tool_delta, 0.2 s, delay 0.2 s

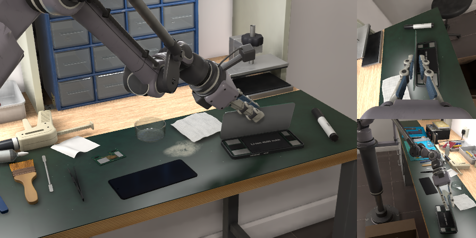R 141 471 990, 65 64 41, 27 32 -91, 13. Camera 549, -1 44 90, 100 2 0

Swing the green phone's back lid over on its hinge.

R498528502515499517519
